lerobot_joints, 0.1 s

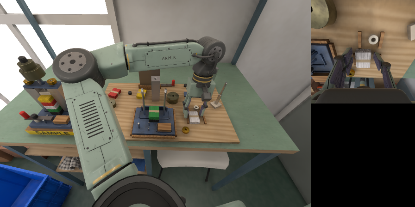R joints -18 109 81 113 -119 -92 -79, 513 -278 40, -14 5 -99, -31 -95 0, 54. Torso joints 606. Base. Head -17 47. Camera 232 -24 456, 65 -20 -73, -30 -95 0
{"j1.pos": -18.0, "j2.pos": 108.9, "j3.pos": 80.8, "j4.pos": 113.4, "j5.pos": -119.5, "j6.pos": -92.3, "j7.pos": -79.3, "grip.pos": 45, "t1.pos": 606.1, "forward.pos": 0.0, "left.pos": 0.0, "turn_left.pos": 0.0, "pan.pos": -17.4, "tilt.pos": 46.8}

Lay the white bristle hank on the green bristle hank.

{"j1.pos": -18.0, "j2.pos": 108.9, "j3.pos": 80.8, "j4.pos": 113.4, "j5.pos": -119.5, "j6.pos": -92.3, "j7.pos": -79.3, "grip.pos": 30, "t1.pos": 606.1, "forward.pos": -0.1, "left.pos": -0.1, "turn_left.pos": 0.0, "pan.pos": -17.4, "tilt.pos": 46.8}
